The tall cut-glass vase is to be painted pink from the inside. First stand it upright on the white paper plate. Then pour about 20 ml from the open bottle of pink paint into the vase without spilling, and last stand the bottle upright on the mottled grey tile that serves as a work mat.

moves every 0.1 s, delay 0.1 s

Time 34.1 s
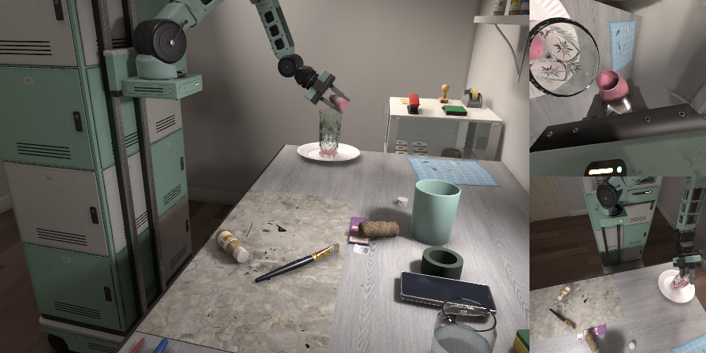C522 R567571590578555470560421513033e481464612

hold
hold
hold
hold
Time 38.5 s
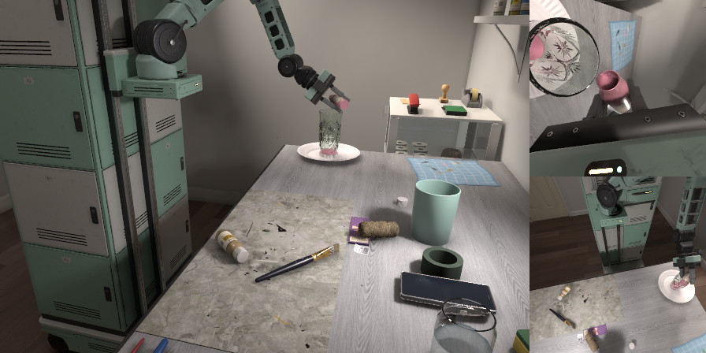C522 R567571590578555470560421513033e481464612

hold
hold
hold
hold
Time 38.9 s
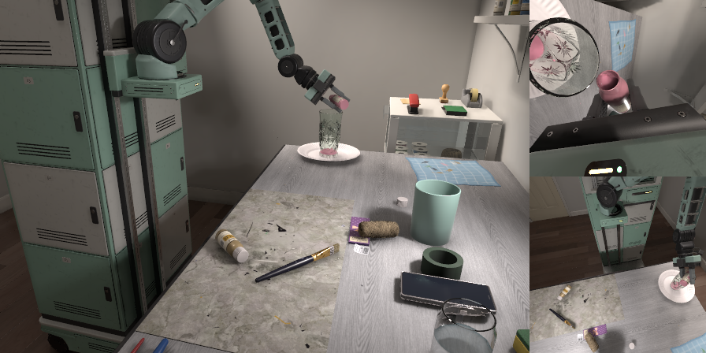C522 R567571590578555470560421513033e481464612

hold
hold
hold
hold
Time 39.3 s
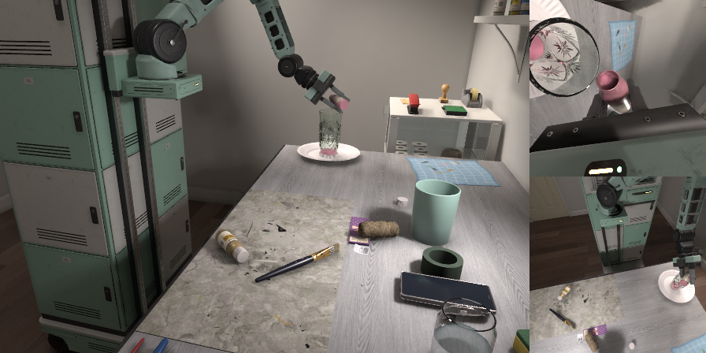C522 R567571590578555470560421513033e481464612

hold
hold
hold
hold
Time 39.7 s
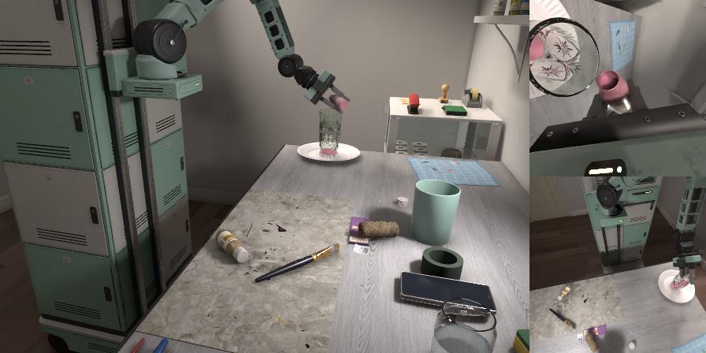C522 R567571590578555470560421513033e481464612

hold
hold
hold
hold
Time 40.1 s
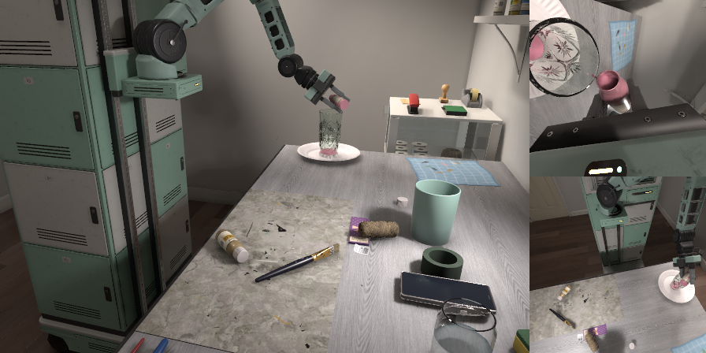C522 R567571590578555470560421513033e481464612

hold
hold
hold
hold
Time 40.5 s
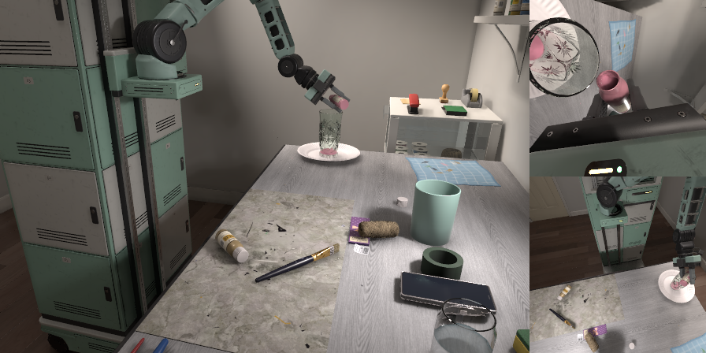C522 R567571590578555470560421513033e481464612

hold
hold
hold
hold
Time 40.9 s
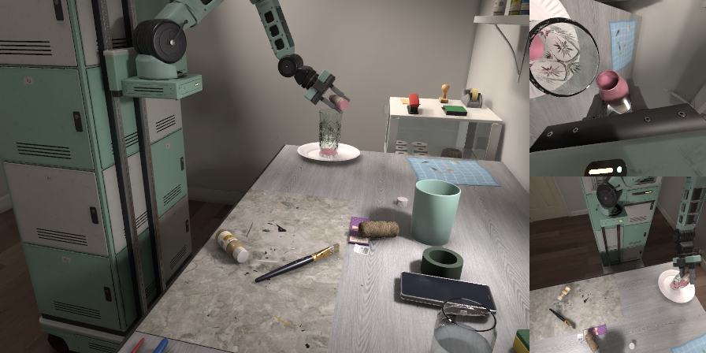C522 R567571590578555470560421513033e481464612

hold
hold
hold
hold
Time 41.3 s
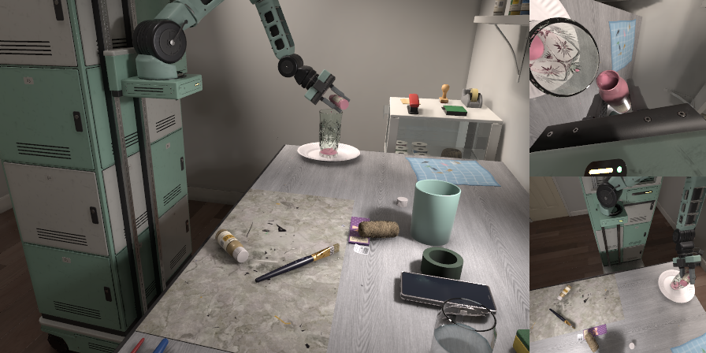C522 R567571590578555470560421513033e481464612

hold
hold
hold
hold
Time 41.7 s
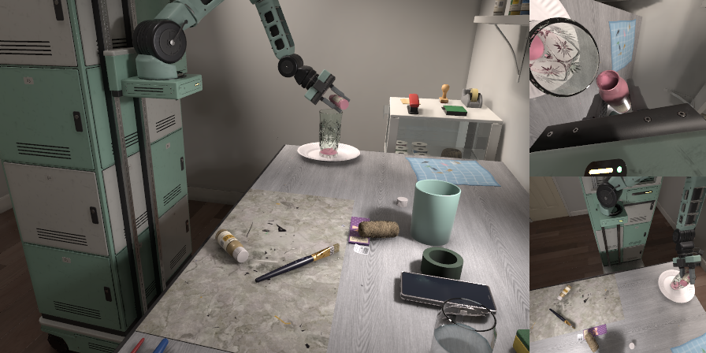C522 R567571590578555470560421513033e481464612

hold
hold
hold
hold
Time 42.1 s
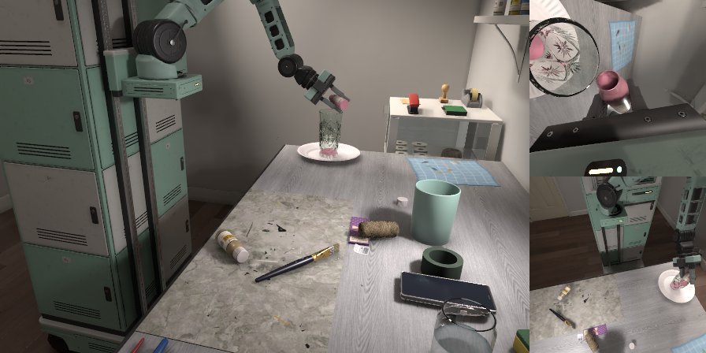C522 R567571590578555470560421513033e481464612

hold
hold
hold
hold
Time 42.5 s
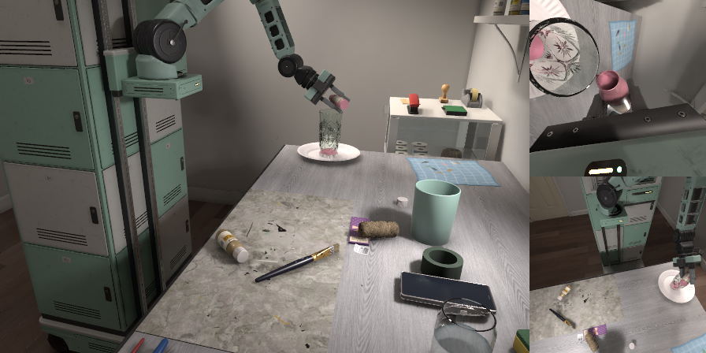C522 R567571590578555470560421513033e481464612

hold
hold
hold
hold
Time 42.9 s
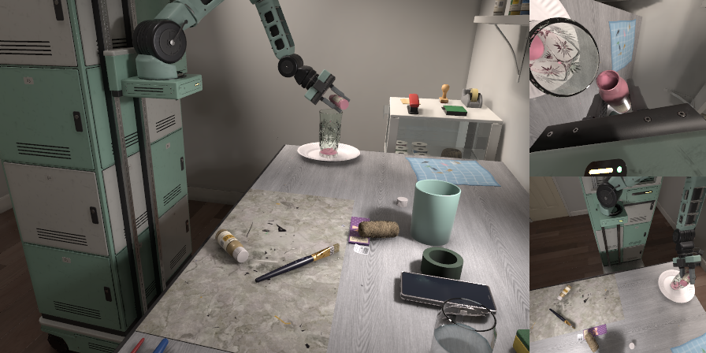C522 R567571590578555470560421513033e481464612

hold
hold
hold
hold
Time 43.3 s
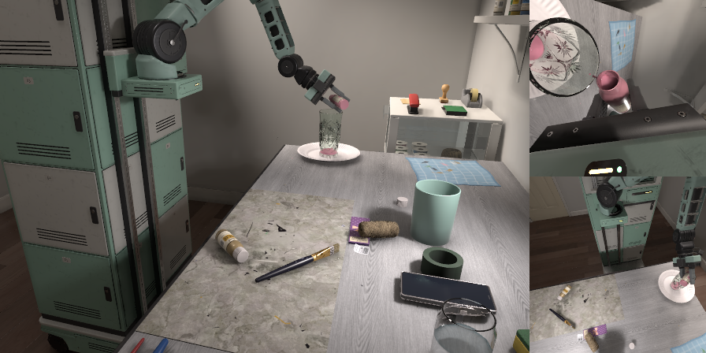C522 R567571590578555470560421513033e481464612

hold
hold
hold
hold
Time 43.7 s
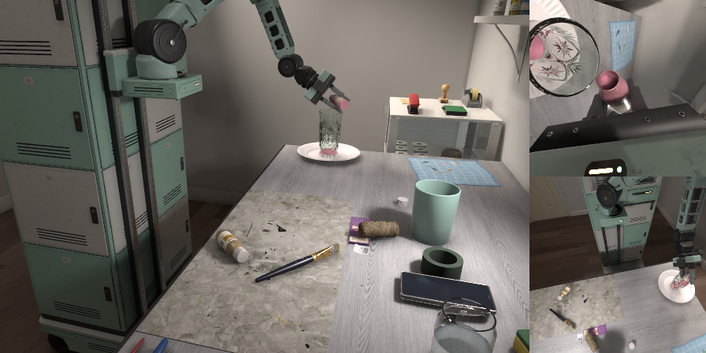C522 R567571590578555470560421513033e481464612

hold
hold
hold
hold
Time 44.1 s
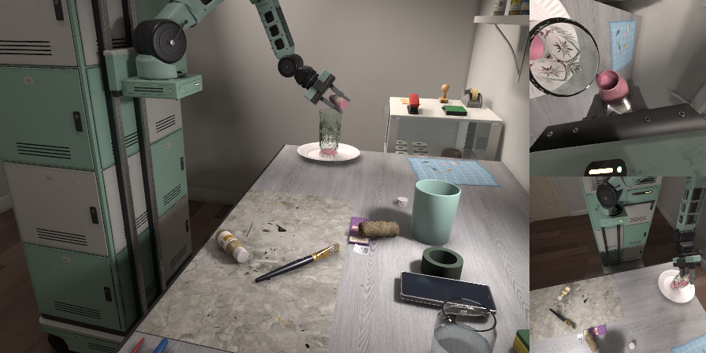C522 R567571590578555470560421513033e481464612

hold
hold
R499500500497499501500e501501500
R500500501495497502500
